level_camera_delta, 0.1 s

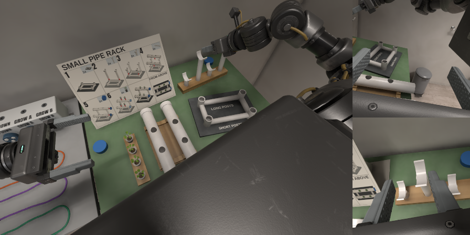R 139 410 588, -48 63 61, 81 6 58, 48. L -203 329 144, 94 7 34, 35 -4 -94, 110. Base. Head -33 59. Camera 663, 0 85 52, 100 0 0

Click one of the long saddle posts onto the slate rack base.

R496542510491508488500 L500500500 B500500500
